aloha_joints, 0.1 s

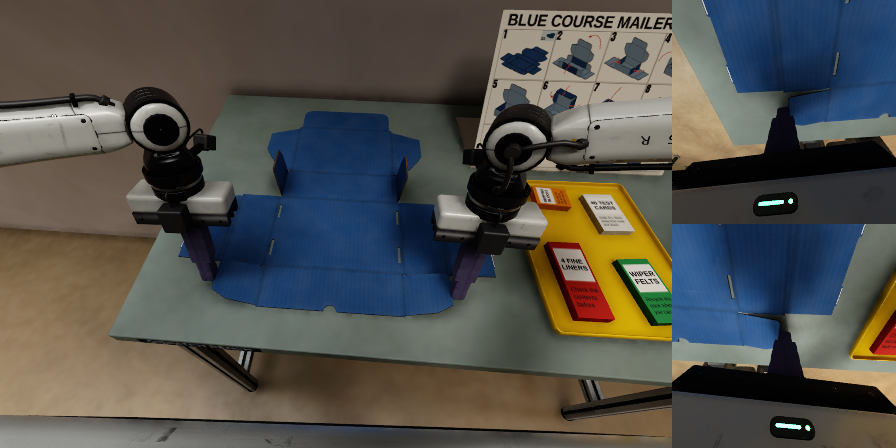R joints 101 41 -120 109 -75 73 -113, 360 -190 28, -26 0 -97, -11 -99 3, 0. L joints 87 47 -102 104 96 -86 57, 381 223 29, -25 2 -97, 1 -100 -2, 0. Torso joints 388. Base. Head 2 54. Camera 143 2 498, 59 2 -81, 3 -100 0
[1.519, 0.824, -1.772, 1.821, 1.682, -1.503, 0.993, 0.00, 1.760, 0.713, -2.088, 1.894, -1.309, 1.275, -1.971, 0.00, 0.388, 0.000, 0.000, 0.000, 0.028, 0.940]

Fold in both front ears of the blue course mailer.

[1.515, 0.726, -1.753, 1.673, 1.805, -1.601, 0.868, 0.00, 1.724, 0.647, -2.039, 1.753, -1.165, 1.372, -2.137, 0.00, 0.389, 0.000, 0.000, 0.000, 0.029, 0.937]
